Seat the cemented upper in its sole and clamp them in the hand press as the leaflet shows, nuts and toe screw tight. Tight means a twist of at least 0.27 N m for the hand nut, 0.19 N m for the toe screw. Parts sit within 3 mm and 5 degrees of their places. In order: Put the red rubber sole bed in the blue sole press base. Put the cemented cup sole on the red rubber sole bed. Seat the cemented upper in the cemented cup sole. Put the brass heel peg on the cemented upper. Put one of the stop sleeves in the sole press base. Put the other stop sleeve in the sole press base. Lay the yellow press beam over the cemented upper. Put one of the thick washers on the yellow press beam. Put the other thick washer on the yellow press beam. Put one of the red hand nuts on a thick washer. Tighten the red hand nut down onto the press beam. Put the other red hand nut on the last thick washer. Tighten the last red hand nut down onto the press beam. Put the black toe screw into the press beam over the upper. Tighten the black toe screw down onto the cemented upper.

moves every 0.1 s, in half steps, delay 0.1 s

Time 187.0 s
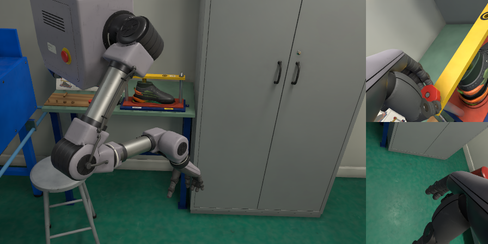C531 R506704469486595474563529572096t515488623i526605624m505606625r484606622l460602603e438629414 L429677676499600499454499411026t520474624i522433625m505433625r488458557l473461552e369637589

L497498498500594497500
L498498499500558497500
Lt492466486
L498498499500508500500
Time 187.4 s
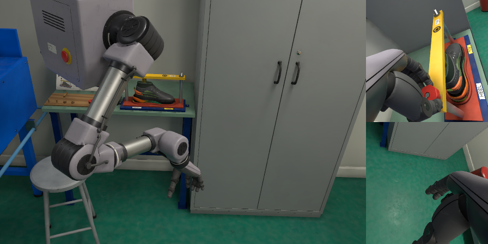C531 R506704469486596474563529572096t515488623i526605624m505606625r484606622l460602603e438629414 L429677676500600500409500459025t523473623i522433625m505433625r488457556l472460551e365629597

Lt489466485
hold
L498498499500510500500t488466485m500517492
L498498499500528500500
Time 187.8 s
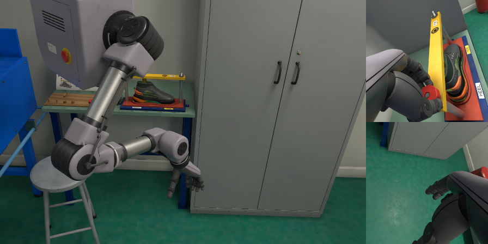C531 R506704469486595474563529572096t515488623i526605624m505606625r484606622l460602603e438629414 L429677676500600500408500460025t523473623i522433625m505433625r488457556l472460551e365628598

L498498499500538500500t487466485
L497498500498530499500
hold
Lt486466485
